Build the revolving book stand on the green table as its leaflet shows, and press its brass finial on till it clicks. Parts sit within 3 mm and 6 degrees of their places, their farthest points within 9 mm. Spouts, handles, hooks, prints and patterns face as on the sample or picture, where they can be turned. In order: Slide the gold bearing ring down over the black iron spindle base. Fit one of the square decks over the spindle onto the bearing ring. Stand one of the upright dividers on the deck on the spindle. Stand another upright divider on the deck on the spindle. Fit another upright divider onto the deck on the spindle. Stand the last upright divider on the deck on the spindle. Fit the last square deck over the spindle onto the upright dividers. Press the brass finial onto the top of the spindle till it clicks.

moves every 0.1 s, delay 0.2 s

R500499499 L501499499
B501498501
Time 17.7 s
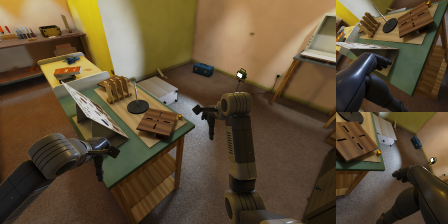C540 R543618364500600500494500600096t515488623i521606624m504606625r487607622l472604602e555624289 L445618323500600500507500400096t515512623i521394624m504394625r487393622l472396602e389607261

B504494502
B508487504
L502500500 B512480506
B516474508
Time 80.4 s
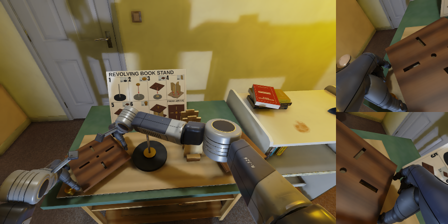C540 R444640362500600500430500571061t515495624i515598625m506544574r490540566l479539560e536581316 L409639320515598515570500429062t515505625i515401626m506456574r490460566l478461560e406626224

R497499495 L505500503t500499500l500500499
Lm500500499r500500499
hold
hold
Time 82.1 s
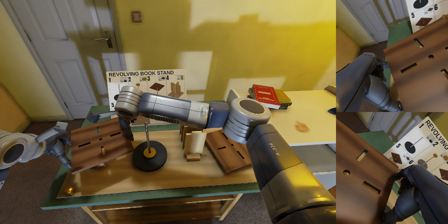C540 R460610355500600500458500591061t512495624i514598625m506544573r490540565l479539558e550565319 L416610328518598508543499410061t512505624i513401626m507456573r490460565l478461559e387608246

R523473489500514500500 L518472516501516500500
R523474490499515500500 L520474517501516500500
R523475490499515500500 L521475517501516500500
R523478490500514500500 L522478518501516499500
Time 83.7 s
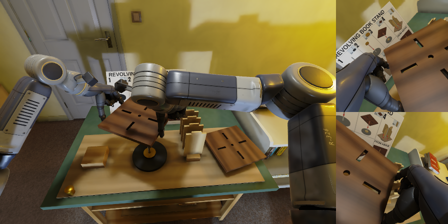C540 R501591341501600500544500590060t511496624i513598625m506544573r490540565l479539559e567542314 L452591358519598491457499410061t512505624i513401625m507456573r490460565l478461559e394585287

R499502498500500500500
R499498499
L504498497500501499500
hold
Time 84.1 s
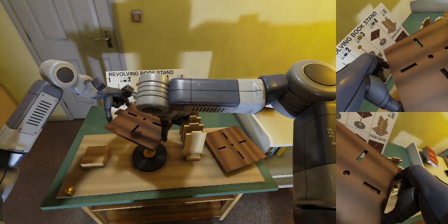C540 R503595341500600500548500588060t511496624i513599625m506544573r490540566l479539559e568541314 L455595360518598490453500412061t512505624i513401625m507456573r490460565l478461559e396587288

R499499499500500500500 L504499498
R499499498501501500500 L505500498501502499500
R499501498 L505502498
R499504498500500499500 L505504497501502499500
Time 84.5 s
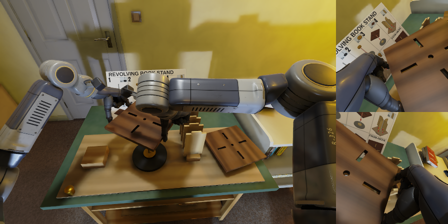C540 R503595341501600500548500587060t511496624i513598626m506544573r490540566l479539559e568541314 L455595360518598490453500412061t512505624i513401625m507456573r490460565l478461559e396587288

R499506499 L505505497
R499505499 L504505498
R499502499
hold
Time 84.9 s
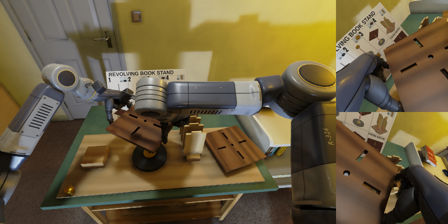C540 R503597340502600500549499587060t511496624i513598626m506544573r490540566l479539559e567542314 L455597360519598490452501412061t512505624i512401625m507456573r490460565l478461559e397589287

hold
R499506500 L504505497
R500516500 L504515497e500508496
R499528500 L504527497e501515492
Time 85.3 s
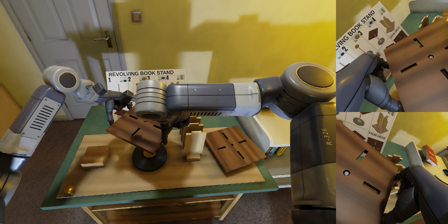C540 R503598340502600500549499587060t512496624i513598626m506544573r490540566l479539559e567542314 L455598360519598490452501413061t512505624i513401626m507456573r490460565l478461559e397590287

R499536500 L504536498e503521489
R499541499 L504540498e505524488
R499542499 L504541497e505523488
R499542499 L504542497e506522487
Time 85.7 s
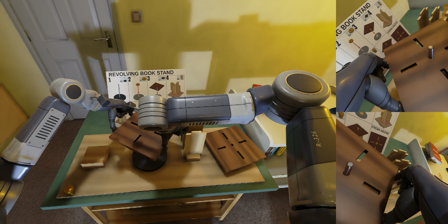C540 R503609340502600500549499587060t511496624i514598626m506544573r490540566l479539559e566548316 L455610360519598490452501412061t512505624i513401625m507456573r490460565l478461559e397596284

R499541500 L503542497e507521488
R499541500501500501500 L503541497
R499539499 L504539498
R499530500e494515502 L504530498
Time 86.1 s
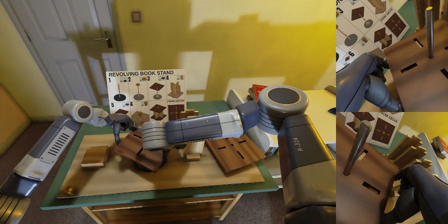C540 R504628340502600500549499587060t512496624i514598626m506544573r490540566l479539559e565558318 L455628360519598490452501413061t512505624i513401625m507456573r490460565l478461559e399606278

R499519499i501500500 L503519498r500500499l501500499
R503508497t503499501m500500501 L499508500r499500500
R506501496t503498501i501502500 L496501502t503502500i502498500m500500501r500500501l501500500
R506499496t502497500i501503499 L496498501m500500502l500500501
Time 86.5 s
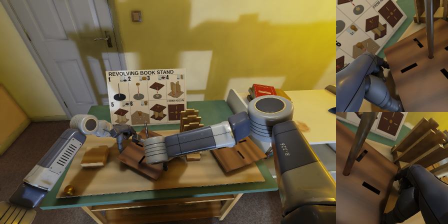C540 R504641340502600501550499587060t512496624i514598626m506544573r490540566l479539559e563564318 L456641360519598490451501413061t512505624i513401626m507456573r490460565l478461559e402612274

Lt501502500
Lr500500501l500500501
hold
Ri500504499
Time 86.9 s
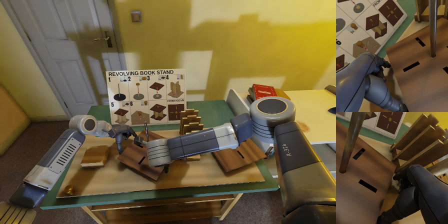C540 R505641339501600501549498587063t515493624i515598626m506544574r490540566l479539559e564565318 L454642361519598490451501413064t515507624i515399625m507456574r490460565l479461559e402612274

hold
R501495499 L501498499
R502488499499499501500 L501497499499500501500
R502475499 L501497497499498501500
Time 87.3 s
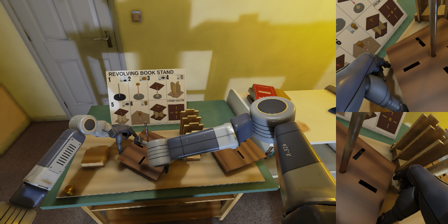C540 R505641339502600501549499587065t515493624i515600625m506544574r490540566l479539559e564565318 L454642361519598490451501413064t515507624i515399625m507456574r490460566l479461560e402612274

R501460499500500501500e508478498 L500498494500495501500
R502451499500498501500e511472496 L499499491500492500500
R503449499501492502500e518470492 L499499488500489500500
R505454499501487502500e525474489 L499499485500487500500
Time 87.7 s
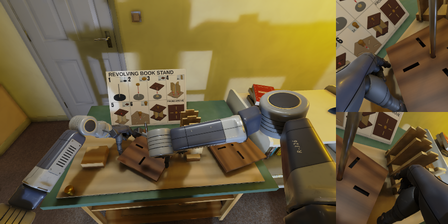C540 R505629339500600500549500587065t515493624i515601625m506544574r490540566l479539559e567560317 L454642359519598491455500411064t515507624i515399625m507456574r490460566l479461560e401612273

R508459500501484503500e530480486 L499498485500486500500
R509464500501483504500e534484483 L499499486500486500500
R509467500501483504500e535487481 L500500486500486500500t501501500
R507472499501485503500 L501499486500486500500e504509488
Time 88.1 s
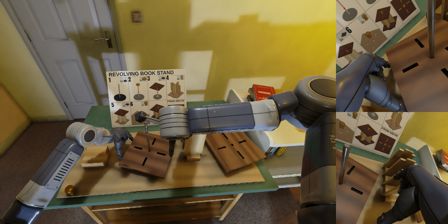C540 R508610340496600501530500595065t515493624i515601625m506544574r490540566l479539559e578548313 L453641354520598494474500404064t514507624i515399625m507456574r490460566l479461560e402617267

R505480500501489502500 L501499486500486501500e505508489
R503489500500494501500 L501499486500486500500i501499500e507509490
R501496499500498501500 L502499487500487500500t501499500i501500500m500500499
L501499490500490500500
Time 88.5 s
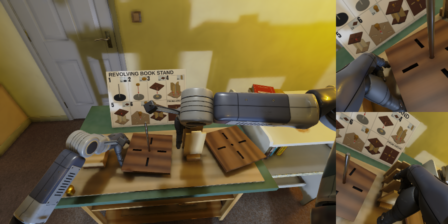C540 R510599340492600501511499599065t515493624i515601625m506544574r490540566l479539559e589544306 L453641348521598499495500400065t514508624i514400625m507456574r490460566l479461560e403621260

L499499493500494500500t501501500i500499500
L495495496t501502499i500497499m500500501
L489488498t501503499
L488483498
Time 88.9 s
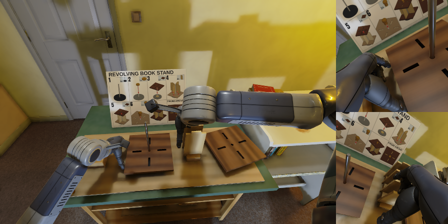C540 R510599340491600501510500599065t515493624i515601625m506544574r490540566l479539559e590544305 L453641345521598502508500400066t515508624i515399625m507456574r490460566l479461560e406624257

L491482498t500501500
L495486499
L498493499
hold
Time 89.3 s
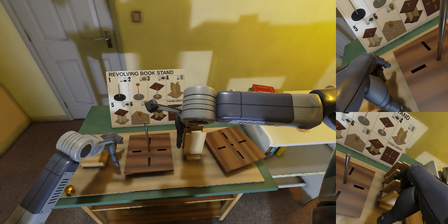C540 R510599340491600501510500599065t515493624i515601625m506544574r490540566l479539559e591544305 L448634345521598502508501400067t515510623i515399625m507456575r490460566l479461560e404622258

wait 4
R499500499
hold
hold
R501499499
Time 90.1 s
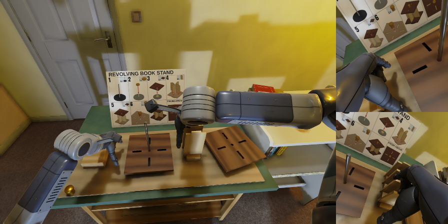C540 R510599340491600501510500599065t515493624i515601625m506544574r490540566l479539559e590544305 L448633345521598502508500400067t515510624i515399625m507456575r490460566l479461560e403622258

hold
Rm500500501
Rt500499500i503502500m499500512
Rt500497499i506503499m499510532
Rt500496499i507504499m499538547
Rt501496499i506504499m501560538
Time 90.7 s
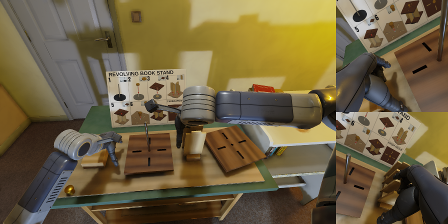C540 R510599340491600501510500599066t515492624i516601625m506543581r490540566l479539559e590544305 L448633345521598502508500400067t515510624i515399625m507456575r490460566l479461560e403622258

Rm501545519
Rm501527502
Rm501511499
hold
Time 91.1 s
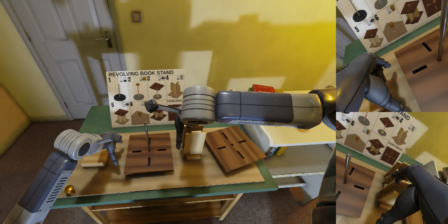C540 R510599340491600501510500599096t515488623i523604625m506597626r490540566l479539559e590544305 L448633345521598502508500400067t515510624i515399625m507456575r490460566l479461560e403622258

R501500503500499499500t500508501i500492500m500489500 L503499497500500501500t500490501i500507500
R503499509500499498500t500512501i500488500m500487500 L508498492502502502500t500486501i500510500
R506499515500498496500t500514501i500488500m500488500 L517498485504505504500t500487500i500510500
R507499519500497495500t499513500i500489500m500488500 L527497478507508506500t500490499i500509499e505506492
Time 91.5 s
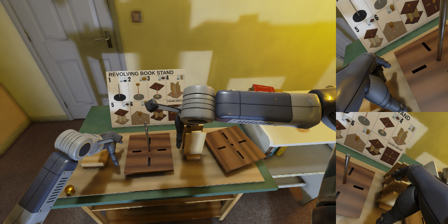C540 R510599341492600501509500600092t515492624i523599626m506598625r490540566l479539559e590544305 L449633344520598502508501400060t515505625i515403626m507456575r490460566l479461560e403622258

R507499522500497495500t499513500i500487500m500488500 L537496475508510508500t500490500i500511500e507506494
R508499522500498494500t500513500i500488500m500488500 L543496477509511509500t500487500i500512500e510505501
R508500522500498494500t500512500i500488500m500488500 L547496482509512509500t500488500i500512500e511503511
R508499523501497495500t500511500i500488500m500488500 L549496488509512508500t500490500i500512500e511501521
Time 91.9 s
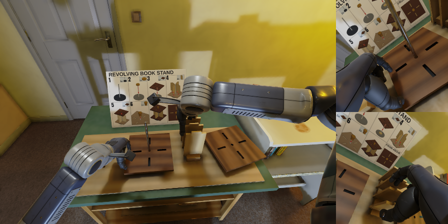C540 R513599350500600500506500600060t515508624i523583625m506583625r490540566l479539559e590544306 L461632335511599511494511401039t515490624i515417625m507456575r490460566l479461560e406625255

R507499523501497495500t500510500i500488500m500488500 L548496496510512508500t500491500i500512500e512497530
R507499522500497494500t500509500i500488500m500488500 L547497504510511509500t500492500i500512500e514493536
R507499522500497494500t500510500i500495500m500495500 L543497514510511509500t500490500i501511500e515488539
R508499522501497495500t500509500i500495500m500496500 L538496525510512508500t500490500i500506500
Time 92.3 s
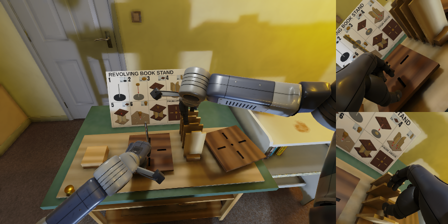C540 R517598360508600501502499600032t515522624i523569625m506568625r490540566l479539559e588544307 L481630332501597524475523406019t515478625i515431626m507456575r490460566l479461560e411625263

R507499522501497495500t501506499i500496499m500496499 L530498532509511507500t500498499i500504499
R507499522500498494500t500501500i500498500m500498500 L522499536508510507500t501489497i502513496m500500498r500500498l500499498
R507499522500498494500t500505498i500497499m500497499e490500505 L513503530506507505500t500499500i500502500m499500500r499500500l500499500
R507499522501497495500t501513496i499494498m500495498r500501498l500500498e491499504 L506509517t500491498i501508498m500500498r500500499l500500499
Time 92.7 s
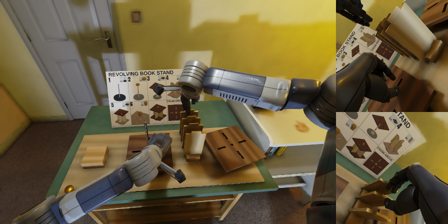C540 R520598370517599501497500600016t515531624i523562625m506562625r490540566l479539559e585544308 L496630344494593537457531415006t515469624i516440625m507456575r490460566l479461560e417619279

R506502519501497495500t500502500i500499500m500499500r500500501l501500500 L501510505501501500500t501486495i502511495m500500497r500500497l500500498
R505507514500498496500t500504500i500498500m500498500r500500499l500500499 L499505500t499501501i499495501m500500501r500500501l500501501
R503510509500499498500t499492503i501504502m500504502r500500501l500500501 Lm500500502
R501511504501499499500m500503501r500500501l500500501 Lm500500502r500500502l501500502
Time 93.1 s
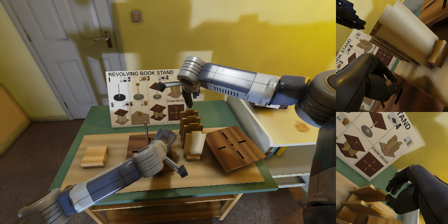C540 R524599380524597502493500600006t516538622i523559624m506559624r490540565l479539559e581544310 L499633351493591541451533419000t516460622i517449623m506456572r490460564l478461558e419616283

R500508501t500495501 Lt500503501
Ri500501500
hold
hold
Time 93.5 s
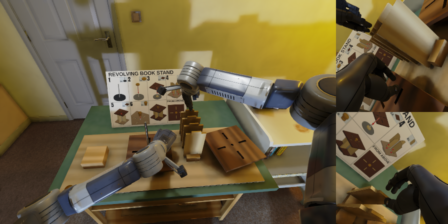C540 R524603382526597502492500600015t515532624i524562626m506562625r490540566l479539560e580547311 L499633351493591541451533419002t515466624i516441625m506456574r490460566l479461560e419617283

hold
R500503499 L500503499
R500507498 L500506499
R500512498 L500507499
R500514499t500504500i500495500m500496500 L500506499
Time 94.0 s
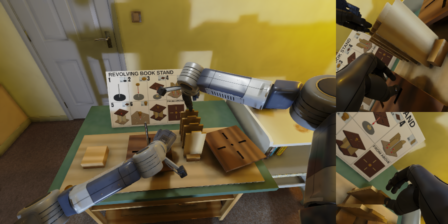C540 R524604382526597502492500600015t515532624i524562626m506562625r490540566l479539560e580547311 L499634351493591541451533419003t515466624i516441625m506456574r490460566l479461560e419617283

R500512499t500505500m500495500 L500504499
R500509499i500494500m500495500e497503502
R500505499t500504500i500494500m500495500 L499499499
Rt499500500i500494500m500495500 Le498497502
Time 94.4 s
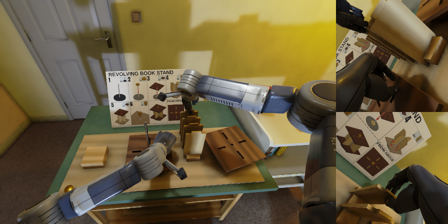C540 R524610382526597502492500600008t515535624i524558626m506558625r490540566l479539560e580550312 L499636351493591541451533419003t515466624i516441625m506456574r490460566l479461560e419618281

Rt500499500i500499499m500497500
R500498499t501509497i499495498m500497498r500500499l500500499
R500492499t502520493i498493496m499495496r500500497l501500497
R499484499t503526490i497489496m499492495
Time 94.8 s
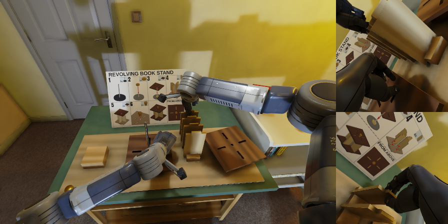C540 R524611382526597502492500600006t515534625i524554626m507554626r490540566l479539560e580550312 L499636351493591541451533419003t515466624i516441625m506456574r490460566l479461560e418618282

R498473497t503523491m499491495r500500497
R492467494i497488495m499490495r500500497l501500497
R477476487e484486503
R462489482501500500500r500500497e474490507
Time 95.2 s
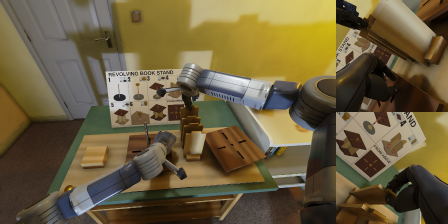C540 R524603381526597502492500600003t515537624i524555626m506555625r490540563l479539557e580548311 L499636351493591541451533419003t515466624i516441625m506456574r490460566l479461560e418618281

R452496482r500500497l500500498e465496510
R450497485501500500500e461500510
R450497485502500500500e459502509
R452498483r500501498l500501498e460501506
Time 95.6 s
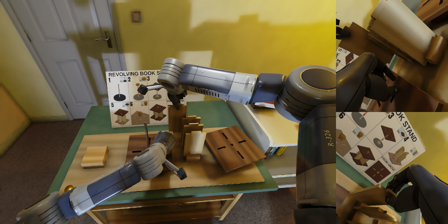C540 R507598375526597503492499600003t515537624i524554626m506555625r490540559l479539554e571543314 L499636351493591541451533419003t515466624i516441625m506456574r490460566l479461560e418618282

R453498479501500500500e459502504
R455498475501500500500e461501501
R458498471501500500500r499501499l500501499e463501499
R461498468501500500500e466500497
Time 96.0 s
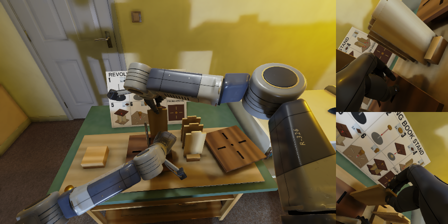C540 R486597367526597505492497600003t515537624i524554626m505555625r491540557l479540552e553543316 L499636351493591541451533419003t515466624i516441625m506456574r490460566l479461560e418618282

R465499465e468500496
R470500466501500500500t503522491r500502499l500501500
R480505476
R491509487
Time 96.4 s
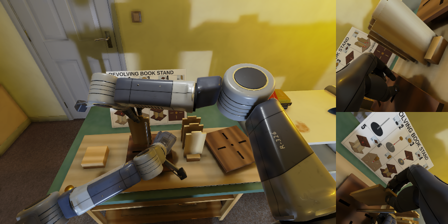C540 R470597354526596506492495600003t515537624i524554626m505555625r490541557l478541551e539543315 L499636351493591541451533419003t515466624i516441625m506456574r490460566l479461560e419618282

R498507495
hold
hold
hold
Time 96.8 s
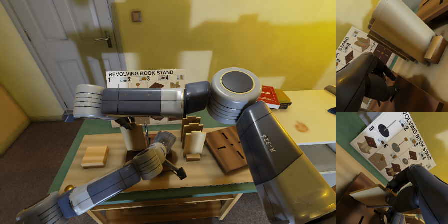C540 R465600349526596507492495600003t515537624i524554626m505555625r490543556l478542551e533545315 L499636351493591541451533419003t515466624i516441625m506456574r490460566l479461560e419618282

hold
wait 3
R502500499500500501500
R502501500500501502500
R502502500
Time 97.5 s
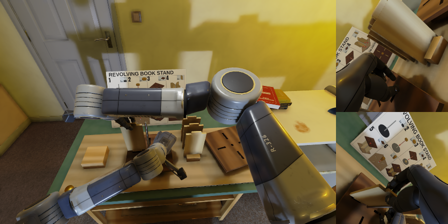C540 R465600349526596507492495600003t515537624i524554626m505555625r490543556l478542551e533545315 L499636351493591541451533419003t515466624i516441625m506456574r490460566l479461560e419618282

R501501499500501501500
R501500499500501501500
hold
hold
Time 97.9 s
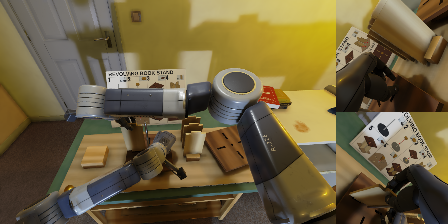C540 R466601349524597506494495600003t515537624i524554626m505555625r490543556l478542551e534546315 L499636351493591541451533419003t515466624i516441625m506456574r490460566l479461560e418618282

R500501498
R500502498
R500503498
R500503498
R500504498
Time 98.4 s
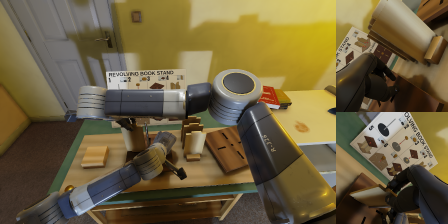C540 R466601349523597506494495600003t515537624i524554626m505555625r490543556l478542551e534546315 L499636351493591541451533419003t515466624i516441625m506456574r490460566l479461560e419618282

R501504499
hold
hold
hold
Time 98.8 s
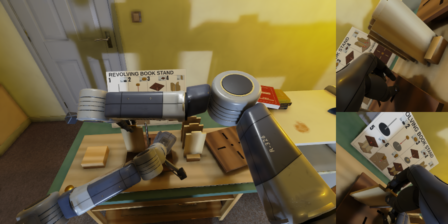C540 R465603349523597506494495600003t514537624i524554626m505555625r490543556l478542551e534547315 L499636351493591541451533419003t515466624i516441625m506456574r490460566l479461560e418618282

R501503499t504527487i496485493m500488493 L501501500
R501504499t504529486i496484493m500487493 L501502500
R501506499 L500502499
R501507499 L500502499
R500507499 L501503499t501501500
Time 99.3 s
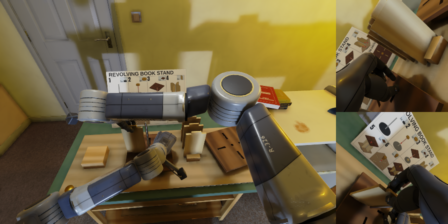C540 R465603349523597506494495600002t514538624i522554625m507555625r490543556l478542551e534547316 L499637351493591541451533419002t514466624i516441625m506456574r490460566l479461560e419618282

R500507500 L501503500
R501508500 L500503500t502503501
R501510499e500502500 L500503500
R501511499 L501504500t503504501
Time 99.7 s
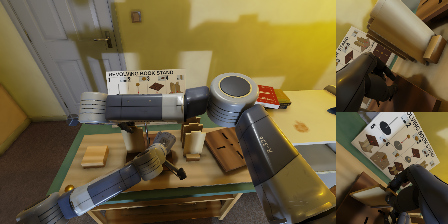C540 R465605350523597507494494600002t514538624i522554625m508555625r490543556l478542551e533548316 L499637351493591541451533419000t513464624i516441625m506456574r490460566l479461560e419618282

R501512500 L501504500
L501504500500500500500t504506502
R502512499
Lt504507502
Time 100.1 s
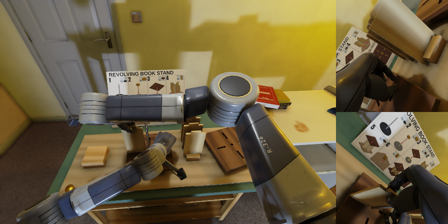C540 R465605350523597507494494600002t513538623i522554625m508555625r490543556l478542551e533548316 L499637352493591541451533419000t513463623i516441625m506456574r490460566l479461560e418618282

Lt505507502
R502511499t505525489i499485494m497488494 Lt505508502
R502508498t505521491i499488495m498490495 L500503500
R502504498t504518493i499489496m498491496 L500501500t506509502
R502501498t504516494i498491496m500492496 L501500500
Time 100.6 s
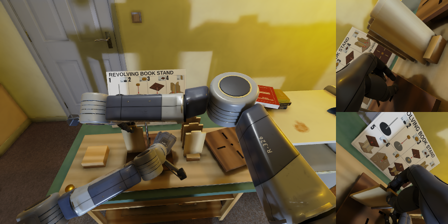C540 R465605350523597507494494600002t513538623i523554626m506555625r490543556l478542551e533548316 L499637352493591542451533419000t514464624i516441625m506456574r490460566l479461560e418618282

R501500498t503515495i499491497m499493497 L501500499
R501499498t503513496i499492497 Lt504507502
Rm499494497 L501501498
Rt502512496i498493497
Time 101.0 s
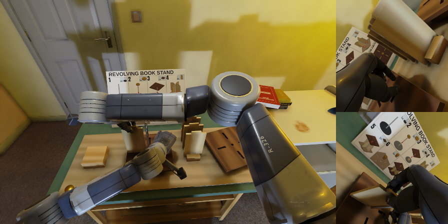C540 R465604349523597506494495600003t514537624i524555626m507555625r490543556l478542551e533547315 L499636351493591541451533419004t516467624i516441625m506456574r490460566l479461560e419618282

Rm500495498
Rt501509497i499495498m500496498 Lt502505501
Rt500503499i500498499m500499499 Lt502504501
Rt500499500i500501500m500501500
Rt500498500i500502500m500502500 Lt501504501
Rt500497500i500503500m500503500 Lt501503501
Rt500496500i500504500m500504500
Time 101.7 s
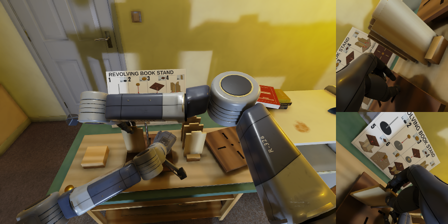C540 R465604349523597506494495600006t514536624i524556626m507557625r490543556l478542551e534547315 L499636351493591542451533419004t516468625i516441625m506456574r490460566l479461560e419618282

R501500499t501496500i500506500m500504500r500500503l501498502
Rt501498500i500504500r500499504l501498505 Lt501502500
Rr500498507l500499504 Lt500502500
Rr500499504l500499503
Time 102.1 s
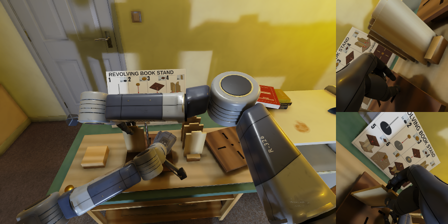C540 R465604349523597506494495600015t514532624i524561626m507561625r490543557l478541552e534547315 L499636351493591541451533419004t516468625i516441625m506456574r490460566l479461560e419618282

R500498499r500501503l500500502 L501499499t500502500
R500491499r500500502 L500493498t500501500
R502482499l500500502 L498487495499500500500
R507474501r500500502e508486498 L492487481495500497500t500498500e491499495
